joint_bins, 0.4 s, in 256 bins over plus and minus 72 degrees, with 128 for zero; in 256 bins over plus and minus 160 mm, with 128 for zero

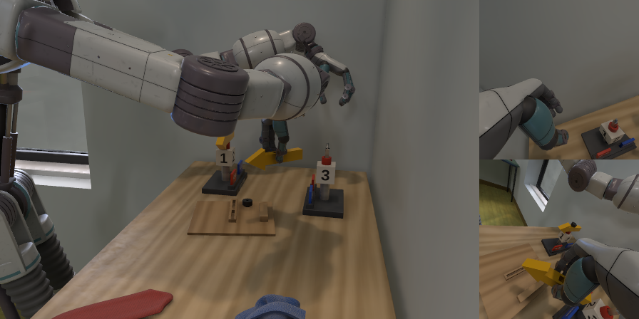R joints 80 31 -80 86 104 -68 -59, 655 12 194, 0 -1 -100, -28 96 -1, 19, tips 21 37 152, 34 77 154, 8 77 154. L joints 72 25 -26 53 66 -77 -10, 915 254 309, -14 -34 -93, -92 38 0, 41, tips 21 -28 153, 30 -88 154, 6 -89 154. Torso joints 558. Base. Camera 337 -1180 549, 17 94 -29, 98 -18 0

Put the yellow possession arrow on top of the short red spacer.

134 133 123 140 101 149 193 10 128 128 128 128 128 128 128 128 128 128 128 128 127 128 128 128 87 128 128 128 128 128 128 128 128 128 128 128 128 128
